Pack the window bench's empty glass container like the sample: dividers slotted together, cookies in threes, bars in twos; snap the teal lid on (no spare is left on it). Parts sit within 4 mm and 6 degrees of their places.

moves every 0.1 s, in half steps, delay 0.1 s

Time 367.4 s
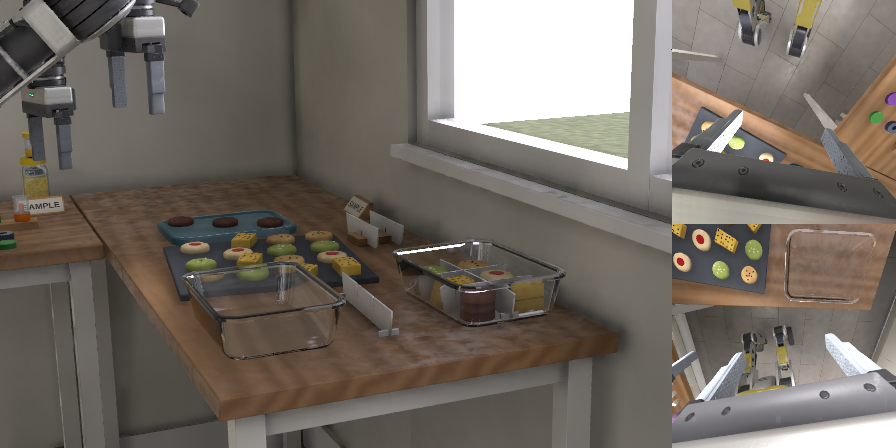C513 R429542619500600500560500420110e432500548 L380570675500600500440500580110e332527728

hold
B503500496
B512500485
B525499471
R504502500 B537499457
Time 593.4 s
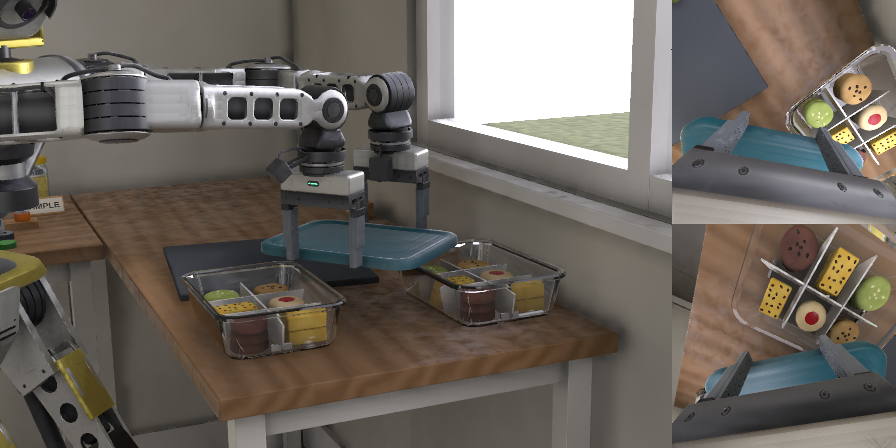C513 R497596598499600499415500552093e434535565 L525596644500600502585500448093e476543696

R502496512 B521499465
L493496495 B515499475
B509500486
R504496512 L493498495
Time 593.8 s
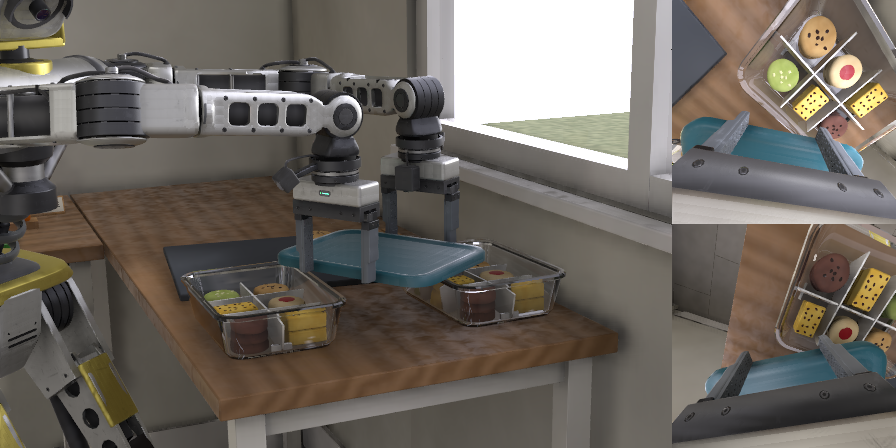C513 R500596585499600499419500559093e434535557 L532596628501600502581500441093e487543684

L493498495
hold
hold
hold
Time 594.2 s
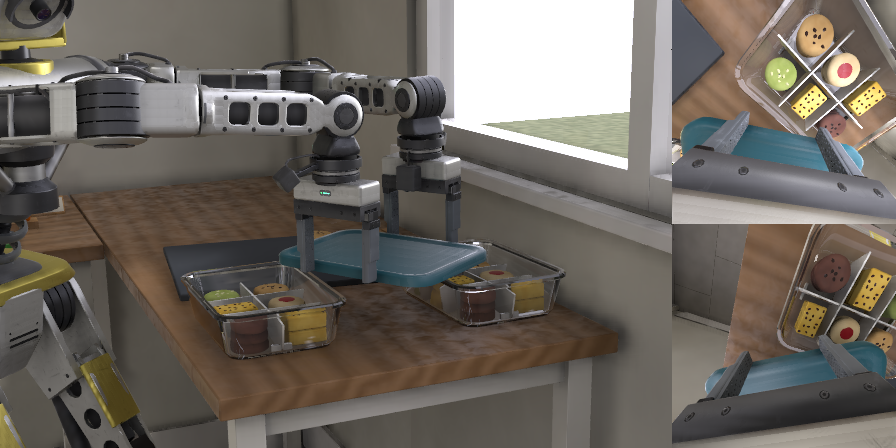C513 R500596585499600499419500559093e434535558 L532596629501600501581500441093e487543685

hold
R499498508 L491498490
R472498510503510499500 L474498483497510501500
R443496514503520499500 L458498477497520501500
R427494516503524497500 L446498472497524501500
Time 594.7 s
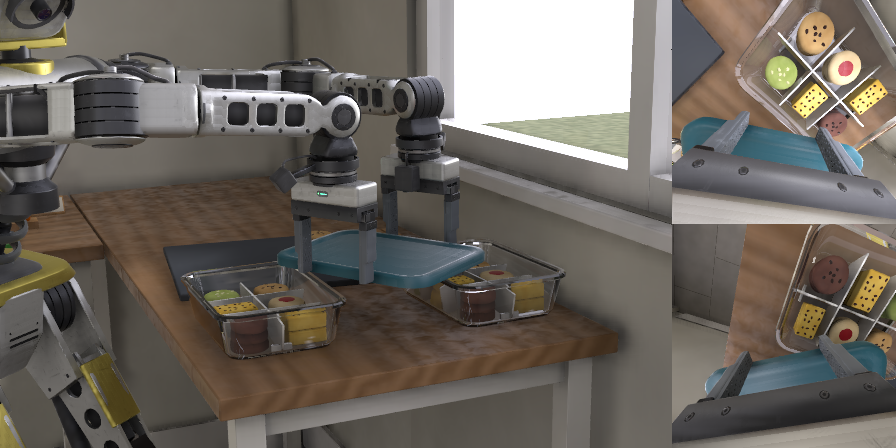C513 R496596586499600499422500562093e432533550 L529596628501600501578500438093e487543686

R424496517503524497500 L445498472497524503500
R424496517503524499500 L445498472497526503500
R427496516503524499500 L443498471497526503500
R427496516503524499500 L441498470497524501500
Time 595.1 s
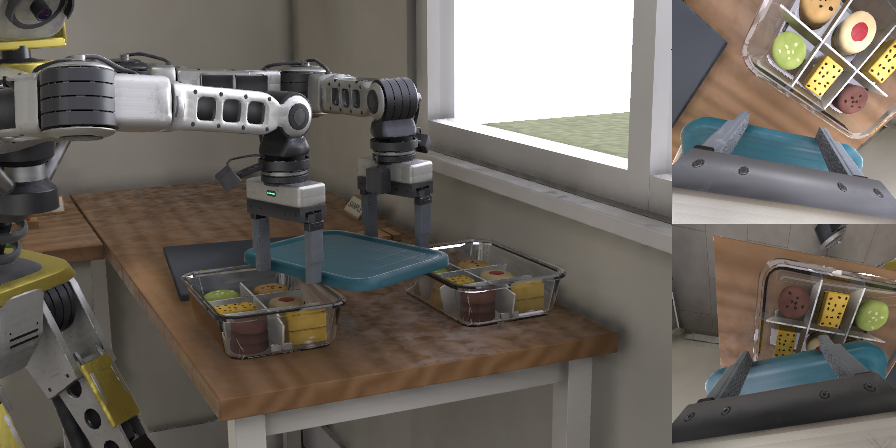C513 R479596588499600499434501575093e427528539 L519596623501600501566500425093e486543688

R429496517504524500500 L441498470499524502500
R431496518504524500500 L441498470499524504500
R431496516503524499500 L439500469497524503500
R433498517503524499500 L439500469497524503500
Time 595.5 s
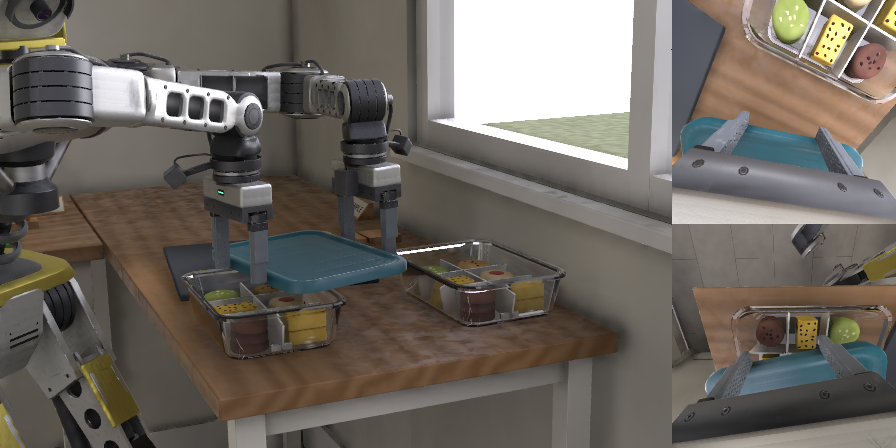C513 R463596590499600499448500585093e422525532 L508595618501600501553500415093e487544687

R440498517503524499500 L443500471499524504500
R455500515503520499500 L454502475499520504500e503494488
R471504512501514496500 L465508480499514504500e502498490
R484512507501508496500 L473516487499508504500
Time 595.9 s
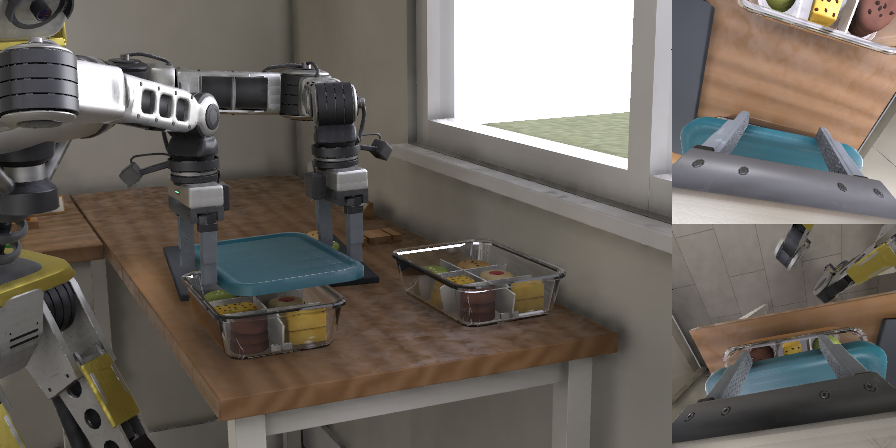C513 R450596593499600499461500592093e420524530 L499596614502600501539500408093e487544685

R492518503 L478522491
R499514502 L483516493
hold
hold
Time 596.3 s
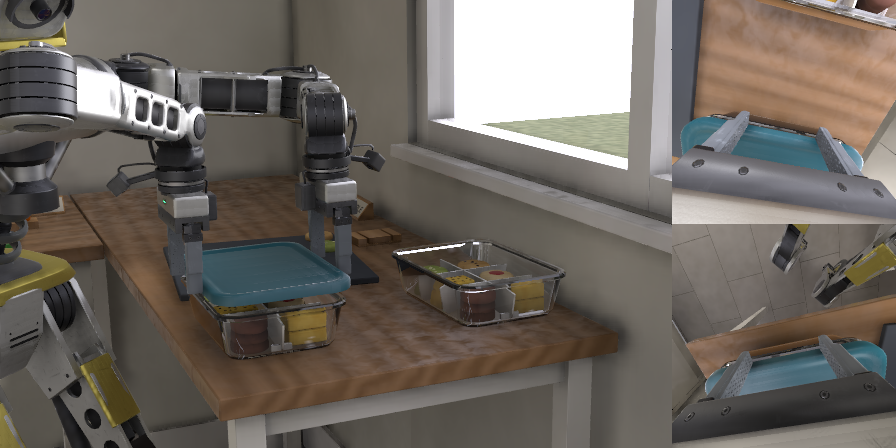C513 R447600593499600499463500593093e420525530 L497599613501600501537500407093e487545684

hold
R507510505 L491512496497502501500
R507520505501502496500 L489526496
R507522505 L491530496
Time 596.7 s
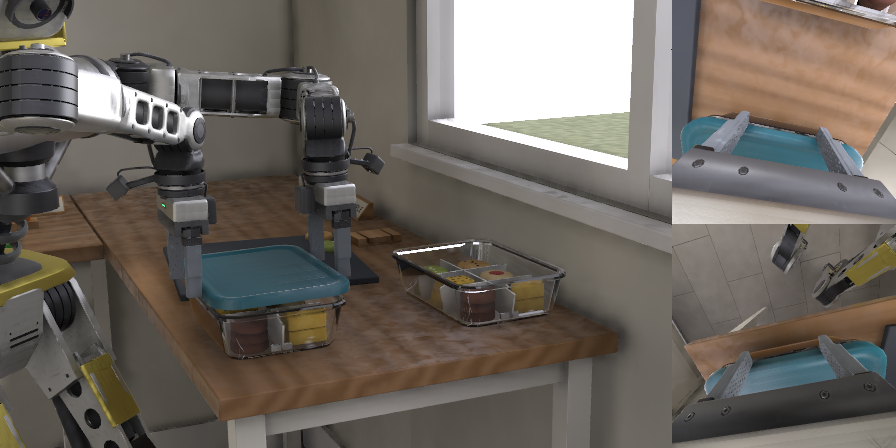C513 R447602593499600499463501593093e421527530 L497602613502600500537500407093e487546685

R507518503e503504503 L491526494
R507510503 L491514494
L491504496
hold
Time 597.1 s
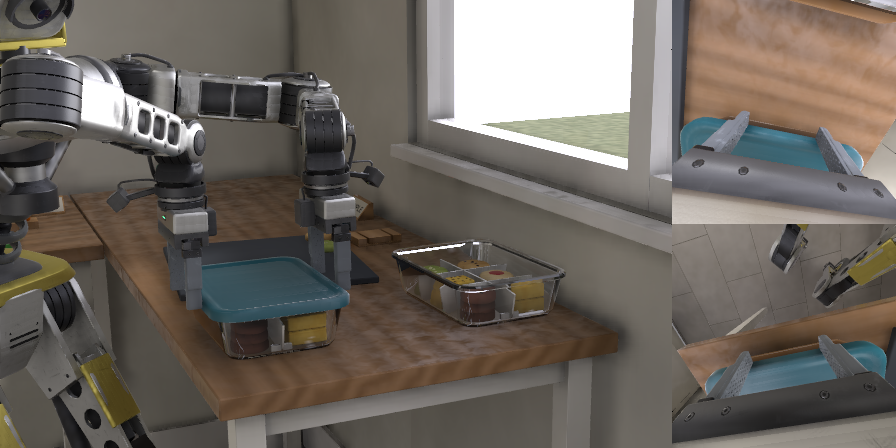C513 R447605593499600499464500593093e421527530 L497605613502600500536500407093e487548684

hold
R498500499 L500502500499500504500
R491498496503500499500 L507498503
R489486496 L511486504
R498472499 L509474504
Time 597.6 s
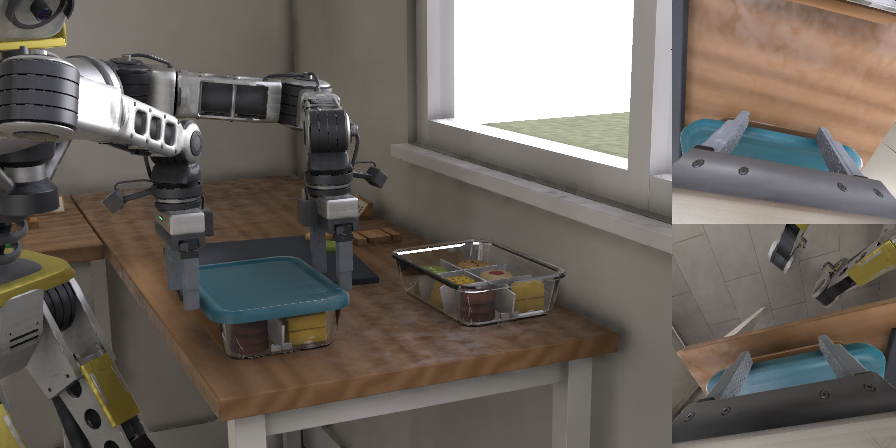C513 R445604593499600500464499593093e420527529 L498604613500600500536500407093e487548685

R511474504 L492472499
R522484509 L478478491
R526496510 L471492486
R524504510 L472504489
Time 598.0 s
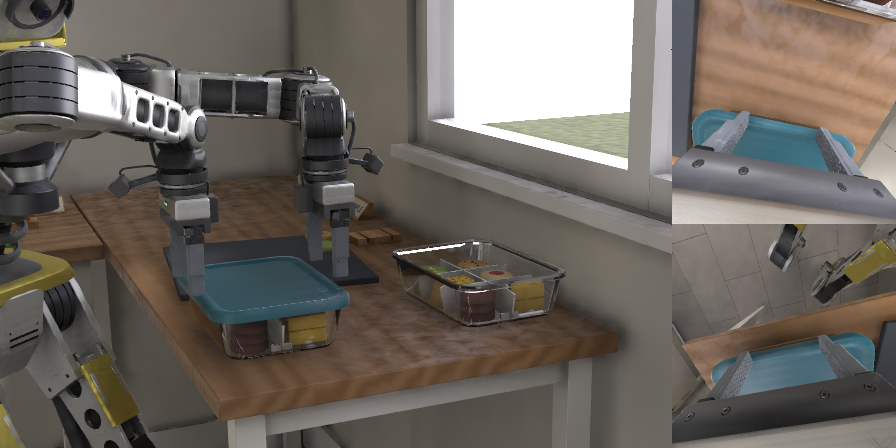C513 R449600594499600500464499593093e421525531 L494600612500600499536499407093e487546684

R515512506 L483514495
R506516502 L494518498
R502516501 L500516500
R500514500 L500514500
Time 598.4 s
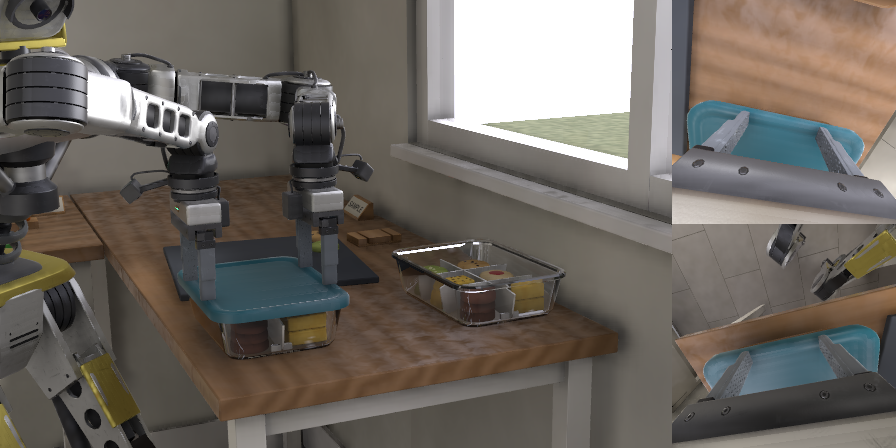C513 R451602595500600500464500593093e422527532 L492602611500600500537500407093e487547683

R500518500 L501520498
R500520500 L501522498
R500522500
L500522500
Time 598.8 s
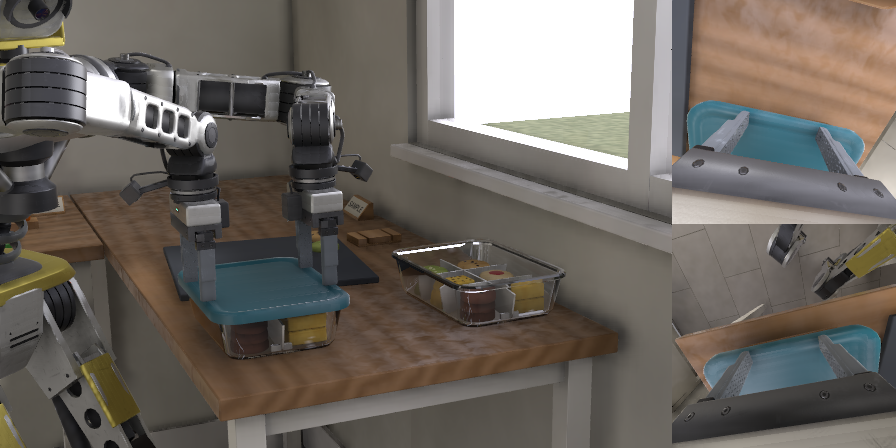C513 R451603595500600500464500593093e423527532 L492602611501600500536500407093e487548683

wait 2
R500496500 L500496500
R500468500 L500470500
R498440495 L503440503e502468507
R492428488 L506426511e501462509
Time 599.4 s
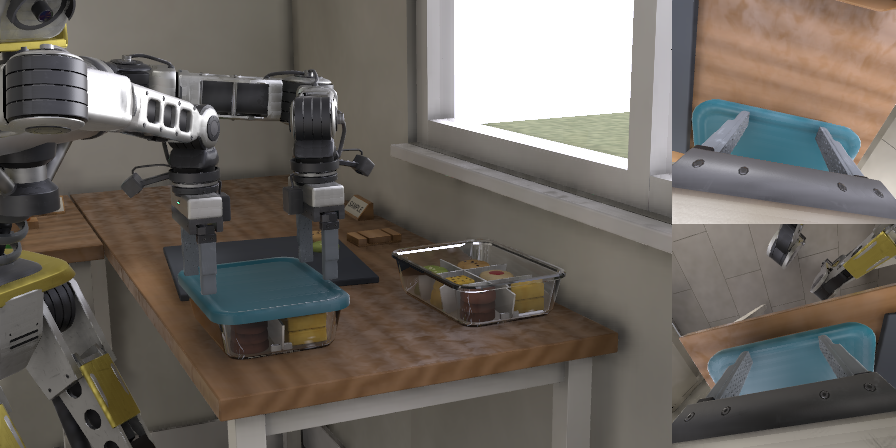C513 R451596595499600500464499593093e421524531 L492596611500600500536500407093e487545683

R483428467 L517428533e497464529
R475432449 L527432552
R470440445 L529440557
R474450451 L526450549
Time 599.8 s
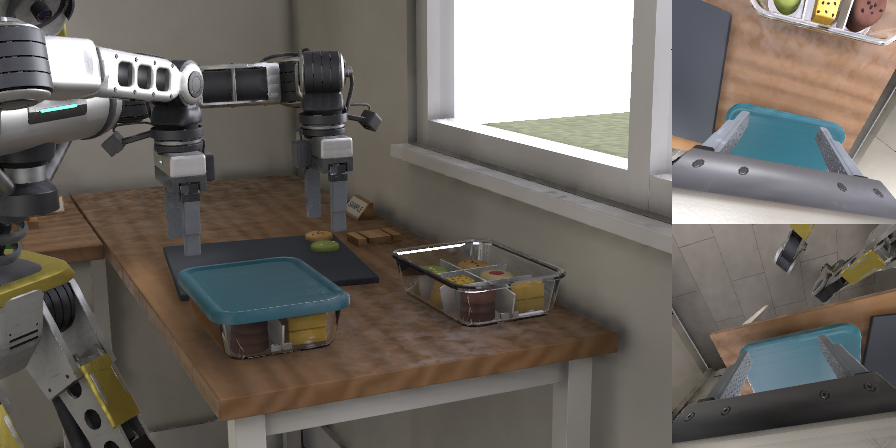C513 R446581586500600501464499593093e411517523 L497581621500600499536499407093e486538691

R484474470 L516474530
hold
R500500500
hold
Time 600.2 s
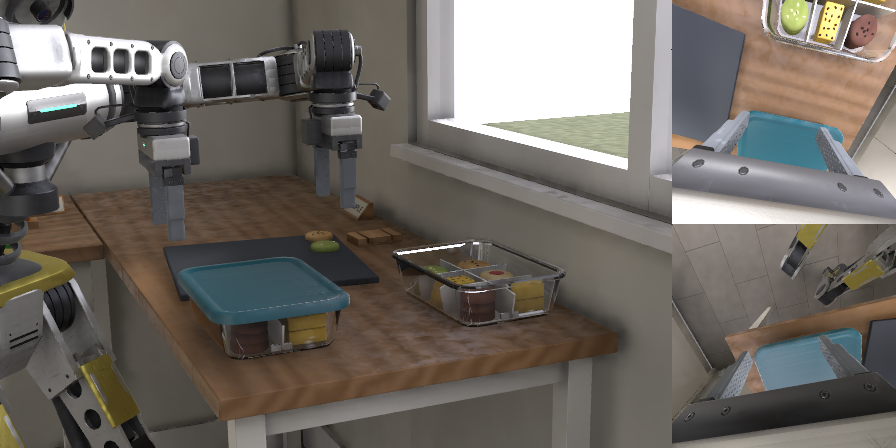C513 R444578582499600501464499593093e407516520 L499578625500600499536499407093e485537694

hold
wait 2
L501502498
hold
hold
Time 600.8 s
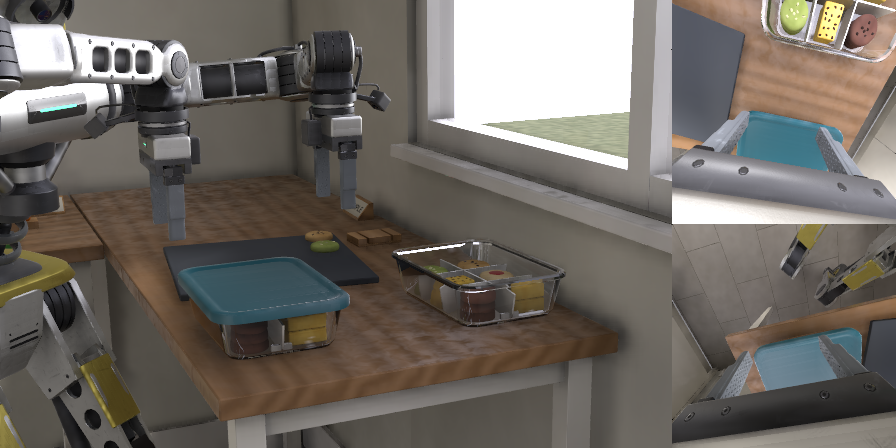C513 R444578582499600500464499593093e408516520 L499578624500600500536500407093e485537694

hold
hold
hold
hold
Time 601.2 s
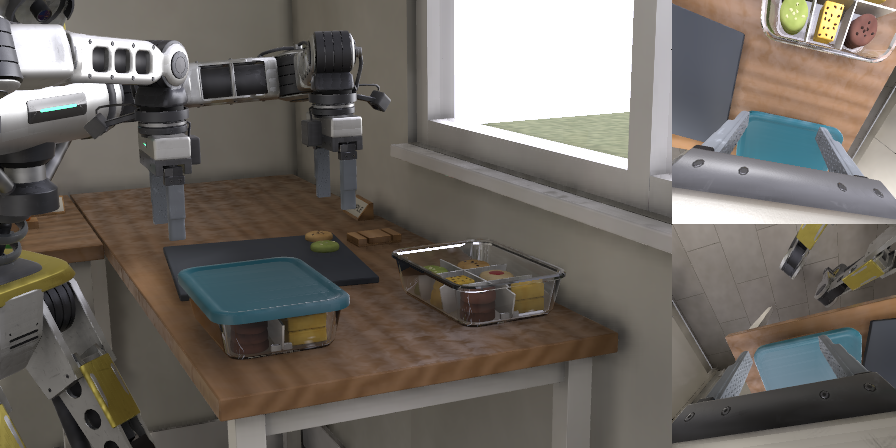C513 R444578582499600500464499593093e408516520 L499578624500600500536500407093e485537694

hold
hold
hold
hold
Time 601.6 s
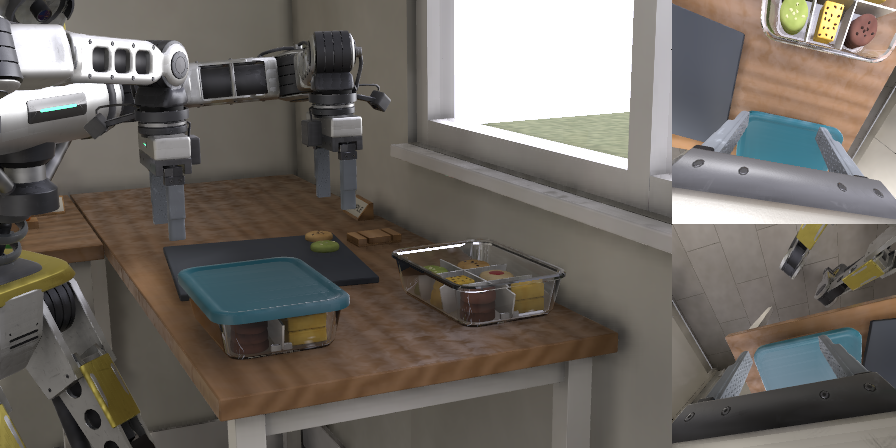C513 R444578582499600500464499593093e408516520 L499578624500600500536500407093e485537694

done
